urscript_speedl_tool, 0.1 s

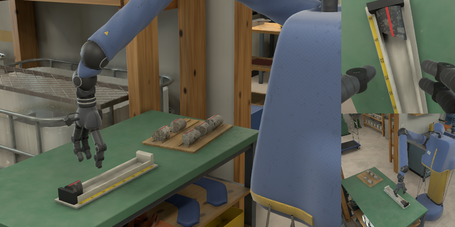R -277 673 1723, 1 100 -1, -61 1 79, 67, tips 0 -45 177, 15 44 178, -15 44 178. Base. Camera 1644, -1 29 96, 100 3 0

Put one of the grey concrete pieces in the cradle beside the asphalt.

speedl(in_tool([-0.263, 0.125, 0.001, -0.04, 0.01, 1.57]), a=5)
rq_move(142)
set_thumb([0.000, 0.000, 0.000])
set_index([0.000, 0.000, 0.000])
set_middle([0.000, 0.000, 0.000])
set_base([0.000, 0.000, 0.00])
